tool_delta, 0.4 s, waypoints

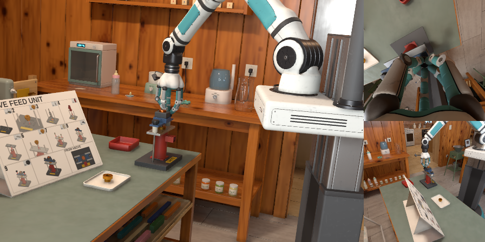R -23 362 1815, 0 100 0, 99 0 -17, 16, tips 0 -16 146, 15 -5 147, 10 13 147, -9 13 147, -15 -5 147. Camera 565, 2 22 98, 100 -8 0

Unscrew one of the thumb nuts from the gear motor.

R499500504500500423499t500499500i500499500m500500500r500500500l500500500
